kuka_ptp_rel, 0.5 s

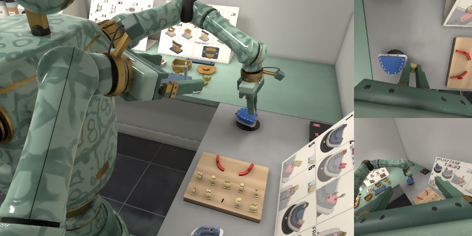R joints 84 38 -44 141 -132 74 24, 370 -1 1287, 43 85 -29, 88 -47 -7, 110. L joints 117 64 -124 99 112 -80 46, 500 402 982, 15 5 -99, -18 -98 -7, 15. Torso joints 346. Base. Camera 548 -469 1533, -29 76 -58, 94 35 0

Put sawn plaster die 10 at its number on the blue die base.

L: PTP_REL {A1 -5.68, A2 -1.23, A3 0.98, A4 -12.75, A5 7.53, A6 -2.08, A7 -12.33}
L: GRIP(0.1)
